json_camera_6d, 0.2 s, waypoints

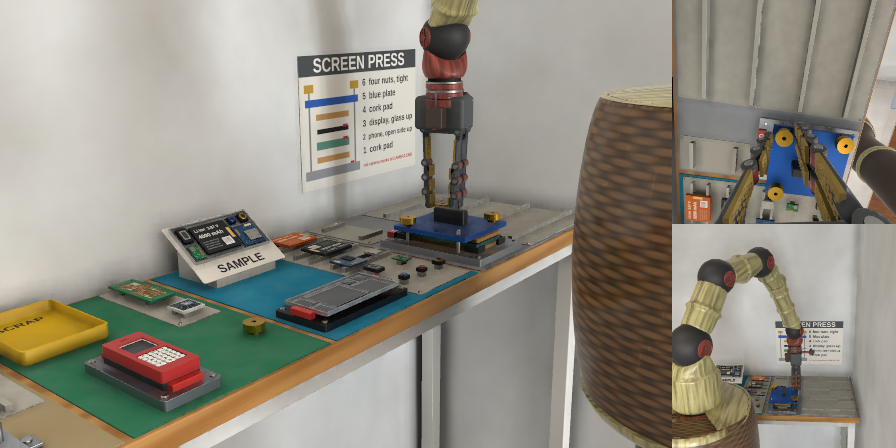R 190 -48 1349, 2 97 25, 86 11 -50, 35. Base. Camera 366, -2 -97 -25
{"arm": {"position": [0.190, -0.048, 1.349], "rotation": [0.510, -0.226, 0.830, 0.860, 0.110, -0.499], "gripper": 0.035}, "base": [0.000, 0.000, 0.000]}

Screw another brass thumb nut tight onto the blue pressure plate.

{"arm": {"position": [0.190, -0.048, 1.349], "rotation": [0.177, -0.248, 0.952, 0.984, 0.023, -0.177], "gripper": 0.022}, "base": [0.000, 0.000, 0.000]}
